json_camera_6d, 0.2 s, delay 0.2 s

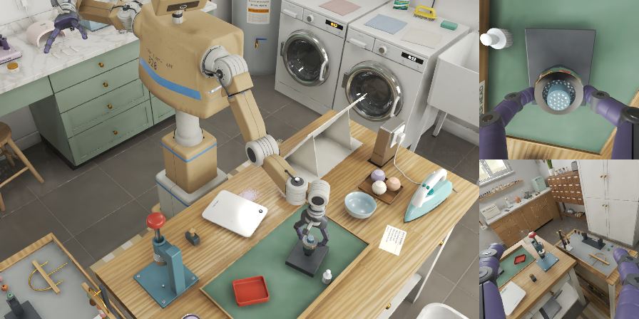R -600 -402 1580, 16 84 -52, -94 29 16, 126, tips 0 -74 146, 0 74 147. L 249 283 1607, -1 75 67, -89 -31 34, 51, tips 0 34 145, 0 -34 146. Base. Camera 1392, 2 -74 -67
{"right": {"position": [-0.600, -0.402, 1.580], "rotation": [-0.284, -0.468, -0.837, -0.945, 0.286, 0.160], "gripper": 0.126, "thumb": [0.000, -0.074, 0.146], "index": [0.000, 0.074, 0.147]}, "left": {"position": [0.249, 0.283, 1.607], "rotation": [-0.457, 0.589, -0.666, -0.889, -0.311, 0.335], "gripper": 0.051, "thumb": [0.000, 0.034, 0.145], "index": [0.000, -0.034, 0.146]}, "base": [0.000, 0.000, 0.000]}

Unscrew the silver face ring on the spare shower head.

{"right": {"position": [-0.600, -0.401, 1.580], "rotation": [-0.285, -0.467, -0.837, -0.944, 0.287, 0.161], "gripper": 0.126, "thumb": [0.000, -0.074, 0.146], "index": [0.000, 0.074, 0.147]}, "left": {"position": [0.246, 0.283, 1.606], "rotation": [0.433, 0.608, -0.665, -0.901, 0.280, -0.331], "gripper": 0.036, "thumb": [0.000, 0.013, 0.140], "index": [0.000, 0.000, 0.135]}, "base": [0.000, 0.000, 0.000]}
